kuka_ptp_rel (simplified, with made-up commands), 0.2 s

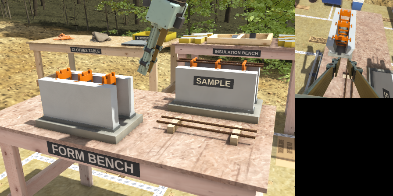R joints 37 46 107 -119 -16 85, 768 -453 960, 40 0 -92, 0 -100 1, 30. Torso joints 221. Base. Camera 336 414 1185, 42 -84 -33, -90 -44 -3

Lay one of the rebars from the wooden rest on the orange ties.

PTP_REL {A1 2.42, A2 0.67, A3 3.60, A4 13.27, A5 0.82, A6 -16.06}
GRIP(30.2)
